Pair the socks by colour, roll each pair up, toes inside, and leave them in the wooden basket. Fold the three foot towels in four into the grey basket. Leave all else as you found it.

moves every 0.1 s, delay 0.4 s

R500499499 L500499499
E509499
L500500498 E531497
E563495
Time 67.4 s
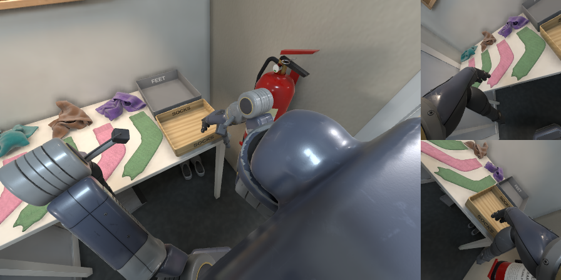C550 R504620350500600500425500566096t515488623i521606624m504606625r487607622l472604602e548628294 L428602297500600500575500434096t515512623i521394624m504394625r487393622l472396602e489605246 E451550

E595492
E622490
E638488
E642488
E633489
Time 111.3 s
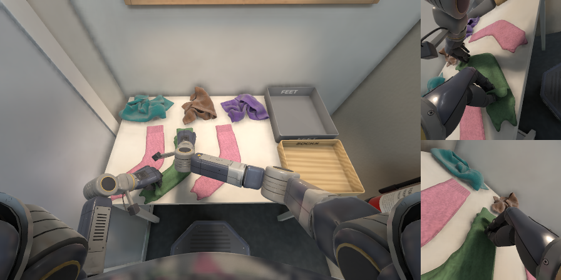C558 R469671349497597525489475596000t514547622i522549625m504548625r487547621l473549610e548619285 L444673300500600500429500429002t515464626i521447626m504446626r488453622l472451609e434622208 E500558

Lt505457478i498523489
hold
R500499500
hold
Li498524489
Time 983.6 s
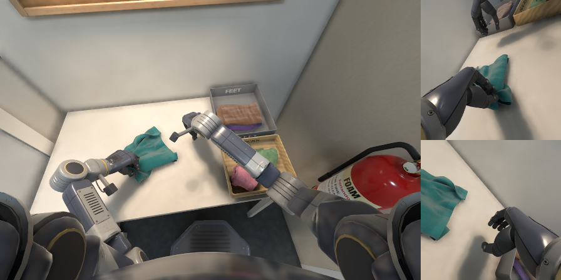C558 R478651352496600507453492588044t515517624i521576625m504576625r487577622l472579609e554622280 L424660313504600505448507415002t517465626i521448626m504446625r487452622l472451609e451631232 E500558

R483501478499502500500
R484502479499502499500e493499502
R485503481500502499500
R487503484499503499500
R487504485
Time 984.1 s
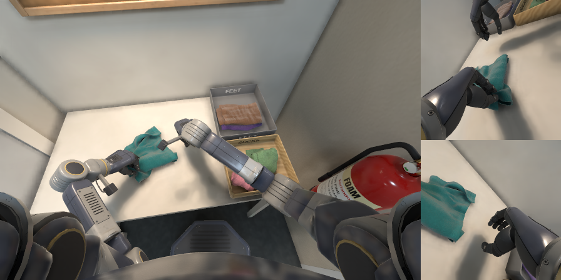C558 R470652343496600506455493589044t515517624i521576625m504576625r487577622l472579609e551623279 L424660313504600505448507415002t517465626i521448626m504446625r487452622l472451609e451631232 E500558

R488504488499502500500
R490505490499502500500
R492505493499502500500
R494506494499502500500
R495508496
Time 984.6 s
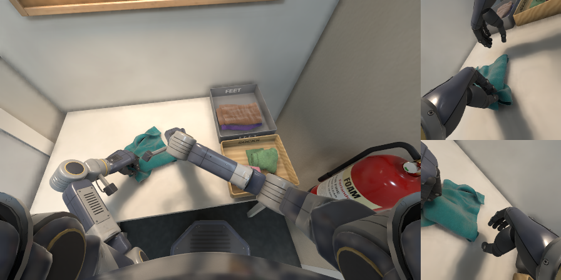C558 R463654334498600504459495591044t515517624i521576625m504576625r487577622l472579609e546622279 L424660313504600505448507415002t517465626i521448626m504446625r487452622l472451609e451631232 E500558

R496511498
R496516498
R496519498
R498521499
R499521499
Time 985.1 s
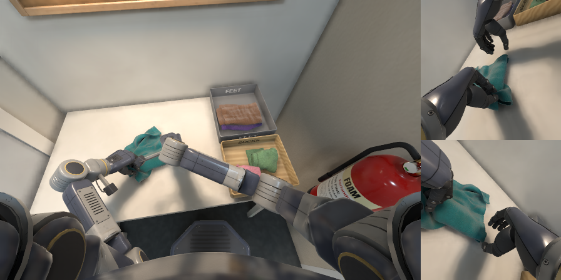C558 R458658331498600503462497592044t515517624i521576625m504576625r487577622l472579609e543621280 L424660313504600505448507415002t517465626i521448626m504446625r487452622l472451609e451631232 E500558

R500517498
R500512499
R501506499
hold
R501500499
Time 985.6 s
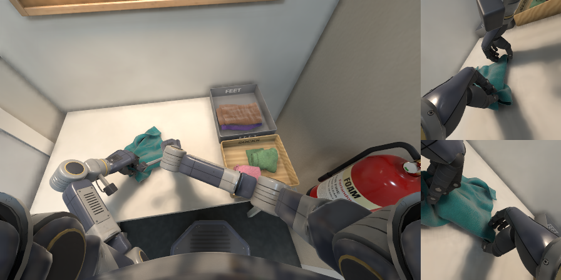C558 R456668330498600503462497592044t515517624i521576625m504576625r487577622l472579609e542622278 L424660313504600505448507415002t517465626i521448626m504446625r487452622l472451609e451631232 E500558

Ri500501500
Rt500504500i500497500m500496500r500496500l500496500
Rt500505500i500496500r500495500l500495500
Rt500505500m500496500r500495500l500495500
Rt500504500i500496500m500496500r500495500l500495500
Rt500504500m500496500r500495500l500495500
Rt500504500i500497500m500496500r500495500l500495500
